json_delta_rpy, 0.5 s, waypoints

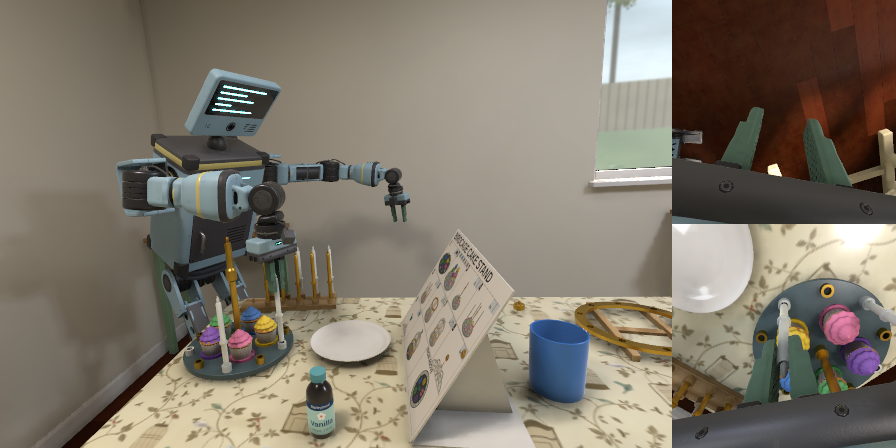R 631 -248 178, -2 1 -100, -5 -100 -1, 10. L 448 708 152, 8 9 -99, 100 -1 8, 40. Base. Camera 1247 -778 470, -61 77 -19, 79 61 -6

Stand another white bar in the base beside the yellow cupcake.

{"right": {"position": {"x": -0.1, "y": -0.1, "z": -11.6}, "grip": 0.00}, "base": {"forward": 0.1, "left": -0.1, "turn_left": 0.0}}
